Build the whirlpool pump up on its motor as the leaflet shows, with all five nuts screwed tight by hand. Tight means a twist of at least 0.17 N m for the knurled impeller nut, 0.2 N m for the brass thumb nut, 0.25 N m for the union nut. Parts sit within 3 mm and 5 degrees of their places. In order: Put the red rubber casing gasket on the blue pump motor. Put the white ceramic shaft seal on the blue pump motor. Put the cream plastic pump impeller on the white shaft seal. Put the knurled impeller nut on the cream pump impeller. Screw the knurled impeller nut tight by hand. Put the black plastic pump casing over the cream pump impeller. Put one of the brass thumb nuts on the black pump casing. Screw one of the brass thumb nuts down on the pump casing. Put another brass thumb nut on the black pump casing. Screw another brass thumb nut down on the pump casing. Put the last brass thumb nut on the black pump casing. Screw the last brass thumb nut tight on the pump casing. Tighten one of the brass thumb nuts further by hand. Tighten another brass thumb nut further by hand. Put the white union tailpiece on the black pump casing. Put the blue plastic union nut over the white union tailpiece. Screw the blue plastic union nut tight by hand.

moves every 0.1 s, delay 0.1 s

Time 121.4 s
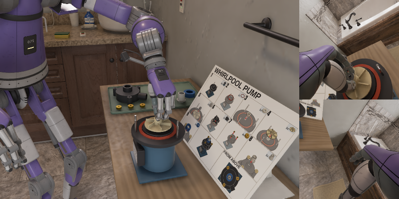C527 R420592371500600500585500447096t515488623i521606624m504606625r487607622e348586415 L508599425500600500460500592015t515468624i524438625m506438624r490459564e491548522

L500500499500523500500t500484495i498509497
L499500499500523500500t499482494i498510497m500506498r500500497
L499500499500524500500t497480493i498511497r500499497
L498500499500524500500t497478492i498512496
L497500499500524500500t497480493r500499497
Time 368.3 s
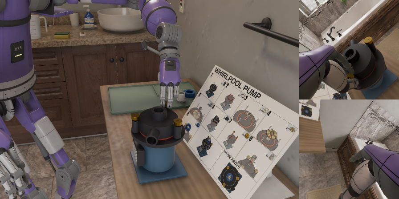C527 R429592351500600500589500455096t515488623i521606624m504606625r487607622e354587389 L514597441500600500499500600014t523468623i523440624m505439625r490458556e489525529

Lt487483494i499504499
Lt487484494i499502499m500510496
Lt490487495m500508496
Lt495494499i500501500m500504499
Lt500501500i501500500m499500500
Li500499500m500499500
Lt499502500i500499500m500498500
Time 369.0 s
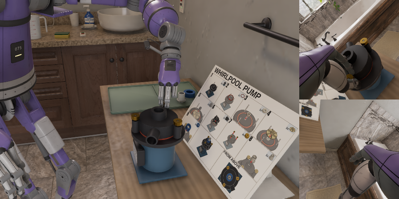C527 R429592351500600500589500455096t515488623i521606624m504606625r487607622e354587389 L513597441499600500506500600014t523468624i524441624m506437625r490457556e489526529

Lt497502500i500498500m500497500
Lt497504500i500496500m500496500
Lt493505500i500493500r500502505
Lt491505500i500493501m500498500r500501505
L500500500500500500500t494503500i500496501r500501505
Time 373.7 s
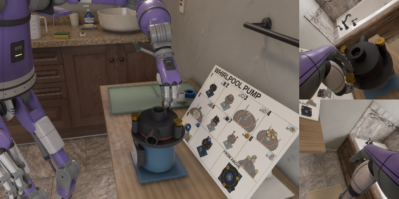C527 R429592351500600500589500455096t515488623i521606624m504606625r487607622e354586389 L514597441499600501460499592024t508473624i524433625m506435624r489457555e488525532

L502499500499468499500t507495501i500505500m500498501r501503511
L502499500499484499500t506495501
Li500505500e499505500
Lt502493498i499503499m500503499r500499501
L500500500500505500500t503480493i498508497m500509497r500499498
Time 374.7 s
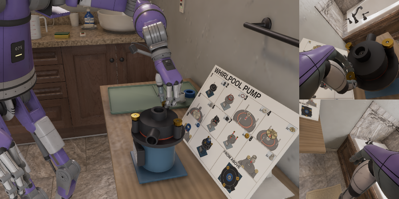C527 R429592351500600500589500455096t515488623i521606624m504606625r487607622e354586389 L514597442500600501454499589016t518469624i524437625m505438623r490460562e487533534

L499499498499524500500t497472489i497515495m501508497r500500497
L499499498500525500500t494474489i497514495m501506497r500499497
L499499499500524500500t492475491i498513496m500506498
L500499499500524500500t492477491i499511496r500499498
L500499499499518500500t491477491
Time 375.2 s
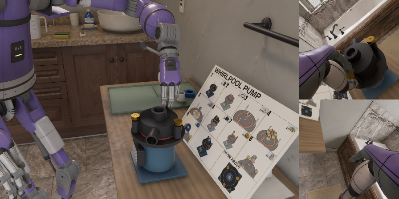C527 R429592351500600500589500455096t515488623i521606624m504606625r487607622e354586389 L514597441500600500493500600016t520469624i523437625m505438624r490459557e487533532

L499500499499510500500t492478492m501506498r500499499
Lt492479492i498511497m501505498
Lr499499499
Lt495481493i498510497m501504498
Lt497491497i499505498m500502499r500499500
Lt501500500i500500499m499500500r501501501
Lt500501500i500499500m500499500
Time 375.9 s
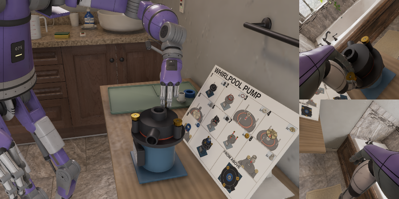C527 R429592351500600500589500455096t515488623i521606624m504606625r487607622e354586389 L515597441500600500506500600017t517469624i524436625m506438624r489457556e487534531

Lt500501500i500498500m500498500
Lt499501500i500497500m501497500
Lt500502500i500496500m500497500
Lt499505499m501494500r500501504
Lt498504500m501496501r500501505
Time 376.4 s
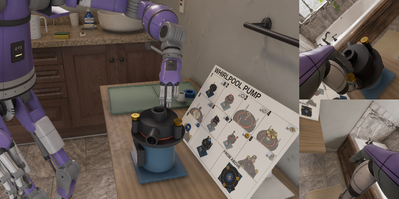C527 R429592351500600500589500455096t515488623i521606624m504606625r487607622e354586389 L514597441500600500506500600024t517473625i524433625m505435624r490458557e487534531

Li500499500r500501506
Li500498500m500498500r500501505
L501492500t499506500i500493500m500493500r500500504e502492500
L501481500t500507500i500492500m500492500
L502475507500498500500
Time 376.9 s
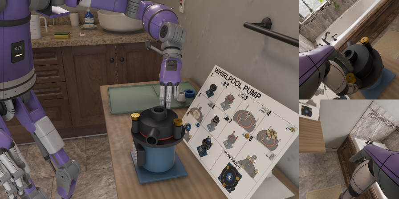C527 R429592351500600500589500455096t515488623i521606624m504606625r487607622e354587389 L514596441500600500506500600035t515478624i524429625m506428625r490460565e488533531

L504479517501496500500
L509487532501494500500t500501500
L513497544500492500500
L514506551500491501500
L515510553500491501500
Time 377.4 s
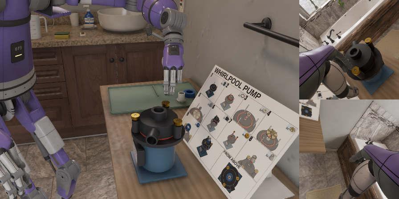C527 R429592351500600500589500455096t515488623i521606624m504606625r487607622e354587389 L517588452500600500498500600046t515484624i524423625m506422625r490459565e485529541

L514512551500492500500e483497530
L515515552500491500500
L514516551500491500500
L514518551500491500500
L514518551501491500500
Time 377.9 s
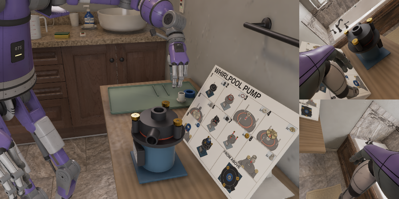C527 R429592351500600500589500455096t515488623i521606624m504606625r487607622e354586389 L524594479500600500483500598046t515484624i524423625m506422625r490459565e475528557

L514519551501491500500
L514519549500491500500
L514521550500491500500
L513523549500491500500
L513523547500491500500
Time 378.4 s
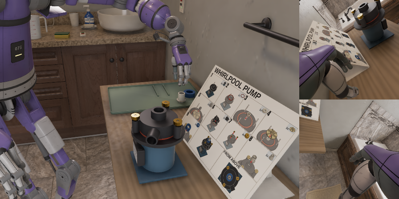C527 R429592351500600500589500455096t515488623i521606624m504606625r487607622e354586389 L531604505500600500467500594046t515484624i524423625m506422625r490459565e468529565

L513524547501491500500e499504501
L514526548501491500500
L513528544500491499500
L511531541500492500500
L508529532501493500500
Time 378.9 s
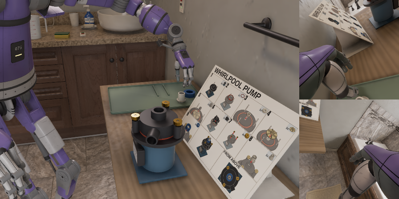C527 R429592351500600500589500455096t515488623i521606624m504606625r487607622e354586389 L538617529500600500452500588046t515484624i524423625m506422625r490459565e467533565

L506526522501494500500
L503518511
L501509504500498499500
hold
hold
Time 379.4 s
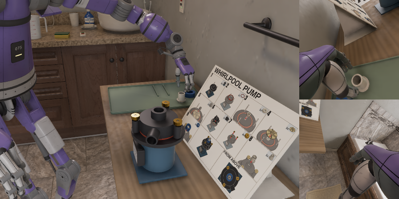C527 R429592351500600500589500455096t515488623i521606624m504606625r487607622e354586389 L541628539500600500445500584046t515484624i524423625m506422625r490459565e468541561

L500501500
L498508499
L497515498
L497520498e499517493
L499519499e499519491
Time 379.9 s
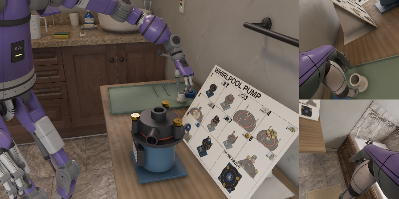C527 R429592351500600500589500455096t515488623i521606624m504606625r487607622e354586389 L540631539500600500445500583046t515484624i524423625m506422625r490459565e468542560

L499513500e499513493
Le500504497
hold
Lt500497500i500502500m500502500
Lt500491500i500508500m500508500
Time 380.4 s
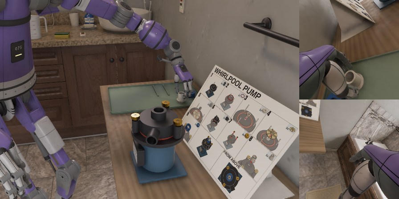C527 R429592351500600500589500455096t515488623i521606624m504606625r487607622e354586389 L540636539500600500445500584046t515484624i524423625m506422625r490459565e468547558

Lt500488500i500511500m500512500
Lt500497499i500501500m500501500
Lt500491498i499503499m500503499r500500498
Lt501486497i499506499m500505498r500500497
Lt501484496i499509498m500508497
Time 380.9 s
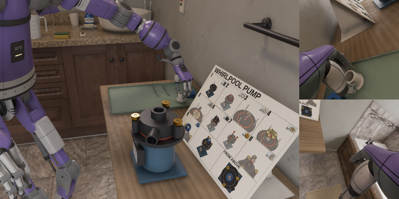C527 R429592351500600500589500455096t515488623i521606624m504606625r487607622e354586389 L540636539500600500445500584030t515474624i524429625m506430625r490459565e468547558

L500496500m500507498r500500497
L500492500t501486496i499509498m499508498r500500497
L500485501
L500482500m500507498r500500497
L500486500t501485496
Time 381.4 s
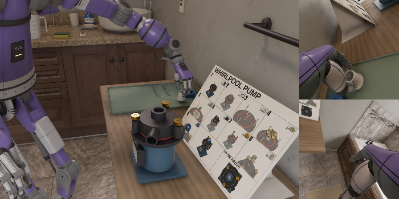C527 R429592351500600500589500455096t515488623i521606624m504606625r487607622e354586389 L539633539500600500445500584025t515472624i524431625m506432625r490459560e467545560

Lr500499497
hold
hold
L498488493500497501500r499499499
L496476484501492501500
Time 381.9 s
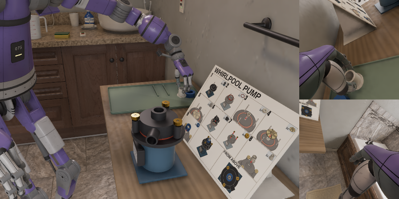C527 R429592351500600500589500455096t515488623i521606624m504606625r487607622e354586389 L540629539500600500445500584025t515472624i524431625m506432625r490458557e467542562

L492468472501488500500
L489469462500487500500
L488470458499487500500
L488473458499487500500
L487475456499486500500
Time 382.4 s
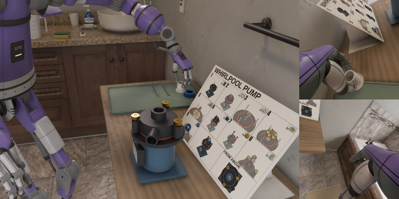C527 R429592351500600500589500455096t515488623i521606624m504606625r487607622e354586389 L536616524500600501431499572025t515472624i524431625m506432625r489457556e463530569

L487476456499486501500
L488476454500486501500
L488476453500485500500
L488477452500485499500
L487477452500485499500e519508480
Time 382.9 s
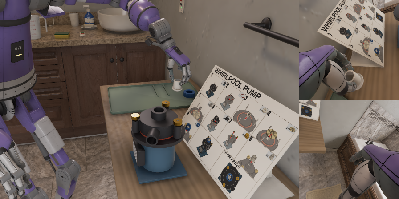C527 R429592351500600500589500455096t515488623i521606624m504606625r487607622e354586389 L529603501499600500415499553025t515472624i524431625m506432625r489457556e464528568

L486477451500485500500e523508475
L486478450500485500500e526509469
L486479450500485500500
L486480451500485500500
L486481450500485501500
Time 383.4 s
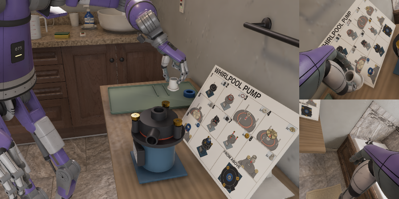C527 R429592351500600500589500455096t515488623i521606624m504606625r487607622e354587389 L522591476500600500404500529025t515472624i524431625m506432625r489457556e476533555

L486482449500485501500
L486483449500486500500e522506439
L485484450501486500500e518503437
L485485448501486500500e513501433
L485488447500485500500e507501431
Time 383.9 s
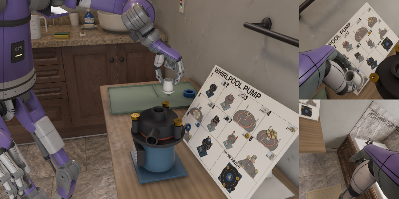C527 R429592351500600500589500455096t515488623i521606624m504606625r487607622e354587389 L515582450500600500400500503025t515472624i524431625m506432625r489457556e488537527

L486492451500486500500
L486499455500488500500e497500442
L490506468500491500500e496496458
L495513482500494499500e497497476
L499513494500497499500
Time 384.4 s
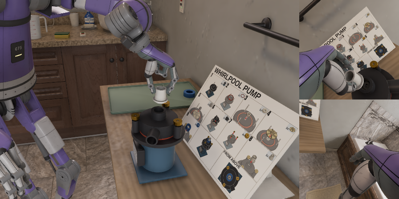C527 R429592351500600500589500455096t515488623i521606624m504606625r487607622e354586389 L508580427499600500402499480025t515472624i524431625m506432625r489457556e489537497

L500508499500499500500
hold
hold
hold
L499504500
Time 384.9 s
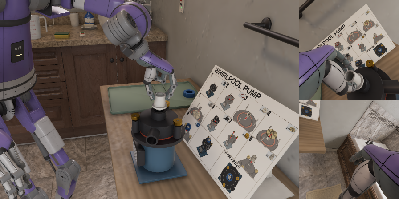C527 R429592351500600500589500455096t515488623i521606624m504606625r487607622e354586389 L508583425500600500403500477025t515472624i524431625m506432625r489457556e488537495

L498507500
L499509499
L500508499
hold
hold
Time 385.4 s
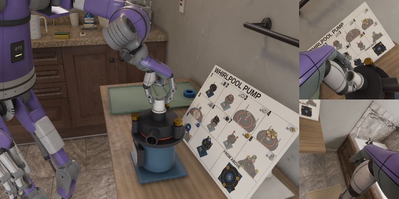C527 R429592351500600500589500455096t515488623i521606624m504606625r487607622e354586389 L508586425500600500403500478025t515472624i524432625m506432625r489457556e488539494

L500502501
hold
Lt501488497i499506499m500504499
Lt500496499i500502500m500501500
Lt500501500i500499500m500499500
Lt500501500i500499500m500499500
Lt500502500i500498500m500498500
Lt500502500i500498500m500497500
Lt500506500i500495500m500495500r500501502
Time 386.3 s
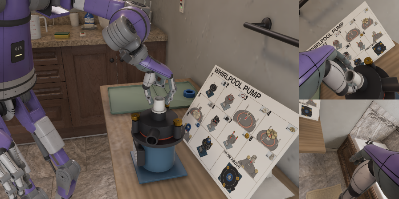C527 R429592351500600500589500455096t515488623i521606624m504606625r487607622e354587389 L508587425500600500403500477030t515475624i524429625m506430625r489457556e488539495

Lt500506500r500501505
Lm500497500r501502506
Lr500501506
L500498500r500501505
L500486500
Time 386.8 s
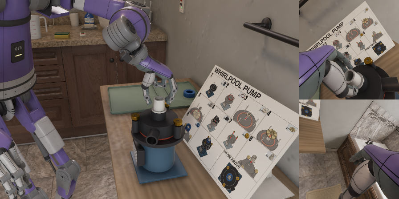C527 R429592351500600500589500455096t515488623i521606624m504606625r487607622e354586389 L508587425500600500403500477041t515481624i524425625m507425625r490460563e488539495

L501475501t500503500i500497500m500497500e505481500
L503473507500498500500t500509500i500492500m500491500r500500501e507474505
L506480517500496500500t500514500i500487500m500486500e507474513
L511491533500494500500e508477527
L515501545500493500500e506486539
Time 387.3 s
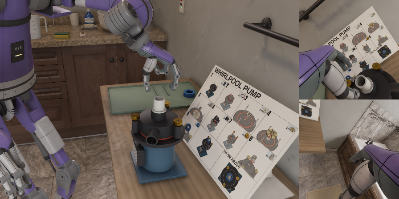C527 R429592351500600500589500455096t515488623i521606624m504606625r487607622e354586389 L509576429500600500403500474063t515492624i524414625m507414625r490460566e490531497

L517509553500492500500e503497545
L518512554500491500500e499502547
L518516553501491501500e496505545
L518516552501492501500e494504543
L517518553500492500500e492503542
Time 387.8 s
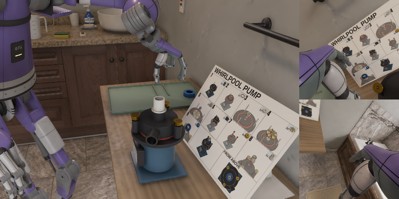C527 R429592351500600500589500455096t515488623i521606624m504606625r487607622e354586389 L518582456500600500408500460070t515495624i524411625m507411625r490460566e491528519

L517518552500491500500
L517519553500491500500
L518520553501491500500
L517521552501492500500
L517521552500491500500
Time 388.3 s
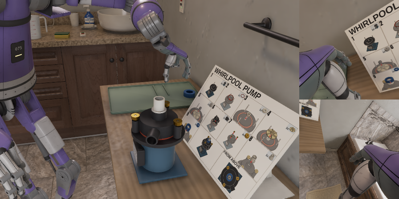C527 R429592351500600500589500455096t515488623i521606624m504606625r487607622e354587389 L527592483500600500415500447070t515495624i524411625m507410625r490460566e485530539

L517522552500491500500
L517522551500491499500
L517523551500491499500
L517522550500492500500
L517523550500492500500
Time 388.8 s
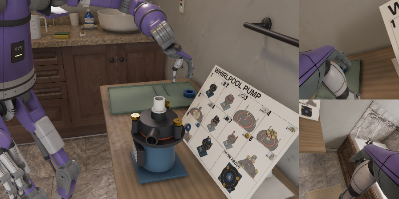C527 R429592351500600500589500455096t515488623i521606624m504606625r487607622e354587389 L535603509500600500425500434070t515495624i524411625m507410625r490460566e478532553

L517524551500491500500e492500510
L516525549500491499500e495501506
L516525548500492499500
L515528548501492500500
L515528547500491500500
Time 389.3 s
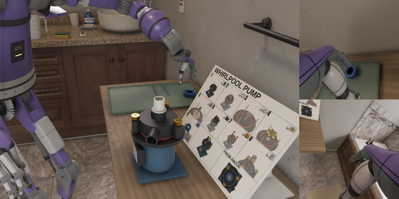C527 R429592351500600500589500455096t515488623i521606624m504606625r487607622e354586389 L543616535499600500435499424070t515495624i524411625m507410625r490460566e474533557

L515531546500491499500
L513530540500492499500
L510529530501494499500
L507524519501495499500
L503514508
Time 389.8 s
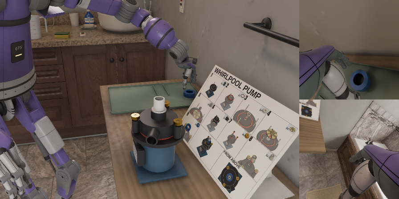C527 R429592351500600500589500455096t515488623i521606624m504606625r487607622e354586389 L550631555500600500446500416070t515495624i524411625m507410625r490460566e475541553

hold
L500500500500500500500
hold
hold
L502509497
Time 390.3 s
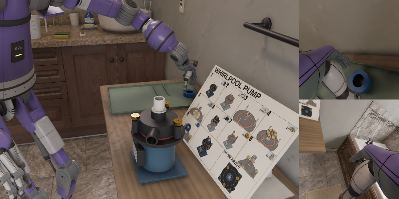C527 R429592351500600500589500455096t515488623i521606624m504606625r487607622e354586389 L550633556500600500447500415070t515495624i524411625m507410625r490460566e475544550

L504517495
L504522496
L502520499
L500513500
hold
